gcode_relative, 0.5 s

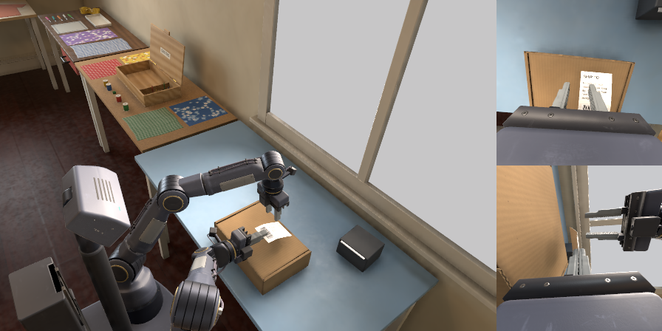R 461 -37 151, 99 1 -11, 11 0 99, 0. L 534 4 174, 11 0 -99, 2 -100 0, 36. Base. Camera -51 -619 1070, 47 62 -63, 81 -58 3

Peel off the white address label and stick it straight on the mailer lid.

T1 G91 G1 X-11.5 Y33.2 Z-18.2 A0.3 B1.4 C-0.1 S2.6
T2 G91 G1 X0.0 Y0.3 Z0.0
